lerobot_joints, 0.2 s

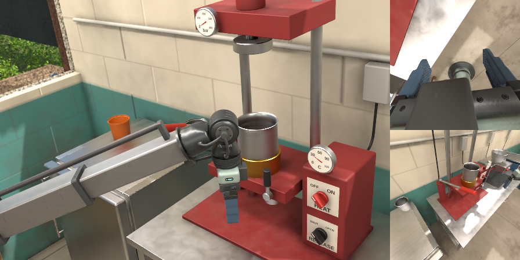R joints 3 110 246 246 0 -110 -3, 981 -56 269, 0 0 -100, 0 -100 0, 94. Camera 939 -976 929, -2 90 -43, 99 -2 -11
{"j1.pos": 3.4, "j2.pos": 109.9, "j3.pos": 246.0, "j4.pos": 246.0, "j5.pos": 0.0, "j6.pos": -109.9, "j7.pos": -3.4, "grip.pos": 100}

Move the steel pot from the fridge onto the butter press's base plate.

{"j1.pos": 3.4, "j2.pos": 109.9, "j3.pos": 246.0, "j4.pos": 246.0, "j5.pos": 0.0, "j6.pos": -109.9, "j7.pos": -3.4, "grip.pos": 57}
